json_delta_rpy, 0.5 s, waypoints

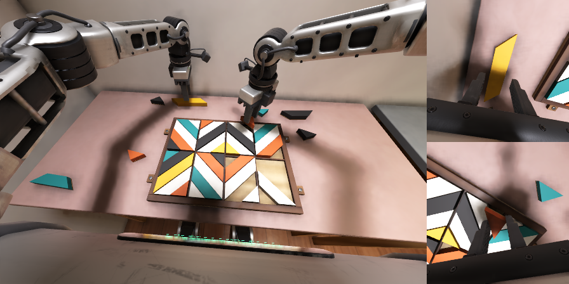R 468 -98 69, 0 0 -100, 70 -72 0, 29. L 597 146 55, 0 0 -100, -100 -7 0, 45. Base. Head 4 55. Camera 112 5 415, 57 4 -82, 7 -100 0

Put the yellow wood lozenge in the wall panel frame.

{"right": {"position": {"x": -1.1, "y": -2.6, "z": -12.0}, "rotation": {"roll": 0.1, "pitch": 0.0, "yaw": 0.5}, "grip": 0.00}, "left": {"position": {"x": 0.2, "y": -2.3, "z": -12.7}, "rotation": {"roll": 0.1, "pitch": -0.2, "yaw": -0.2}}, "base": {"forward": 0.0, "left": 0.1, "turn_left": 0.0}, "head": {"pan": 0.0, "tilt": -0.1}}
